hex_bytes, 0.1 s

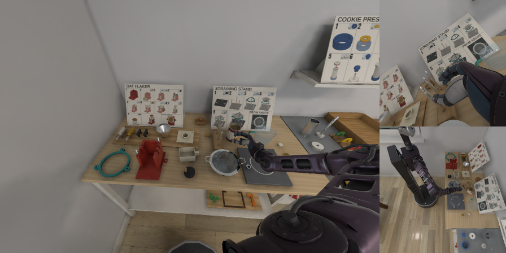R 234 487 456, -81 26 52, 54 0 84, 32, tips 13 17 105, 20 61 105, 5 61 105, -8 34 56, -18 33 51. Base. Head -23 42. Camera 1438, 0 67 74, 100 0 0

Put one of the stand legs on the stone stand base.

80180987B8008008009AF800800800800800800800800800800800800800800800800800800800800
